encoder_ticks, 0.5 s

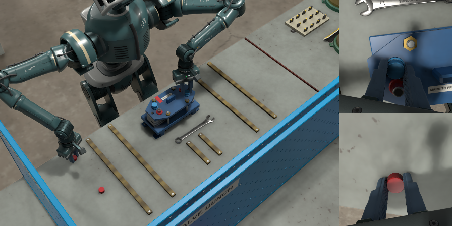R joints 61 102 -102 129 -114 55 9, 219 -419 832, 0 0 -100, 42 -91 0, 23. L joints 104 43 -115 136 78 -69 75, 327 129 954, 15 -5 -99, -34 -94 0, 23. Torso joints 426. Base. Camera 1199 -696 2364, -47 39 -80, 64 77 0
2737,3211,883,3510,756,2670,2146,23,3236,2533,742,3597,2930,1258,2898,23,426,0,0,2048

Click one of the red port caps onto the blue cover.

2740,3217,893,3521,762,2682,2145,0,3249,2541,753,3598,2958,1251,2883,29,426,0,0,2048
